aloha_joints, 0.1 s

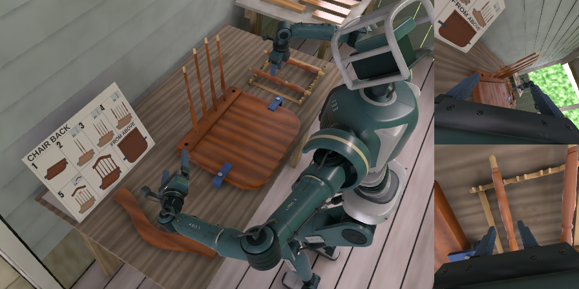R joints 63 60 -66 92 76 -89 28, 482 -363 825, 2 0 -100, 1 -100 0, 46. L joints 68 83 -92 85 11 56 -61, 491 371 946, 55 -83 -8, -44 -37 82, 110. Torso joints 332. Base. Camera -8 919 1951, 33 -53 -78, -84 -54 1
[1.187, 1.454, -1.609, 1.490, 0.191, 0.970, -1.060, 1.00, 1.097, 1.052, -1.157, 1.603, 1.328, -1.553, 0.492, 0.42, 0.332, 0.000, 0.000, 0.000]

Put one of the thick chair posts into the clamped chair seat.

[1.187, 1.454, -1.608, 1.490, 0.190, 0.970, -1.060, 1.00, 1.097, 1.052, -1.157, 1.598, 1.329, -1.553, 0.488, 0.42, 0.332, 0.000, 0.000, 0.000]
